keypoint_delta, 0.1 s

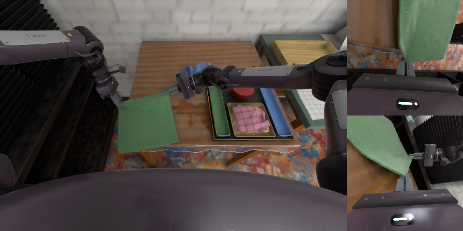R -36 490 397, -92 35 -16, -38 -87 31, 3. L -248 526 356, 25 90 -35, 11 -39 -92, 3. Base. Head 0 60. Camera 1250, 0 87 50, 100 0 0

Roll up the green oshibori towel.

R500503507501504500497496501 L500504506500498496499502505 B500500500
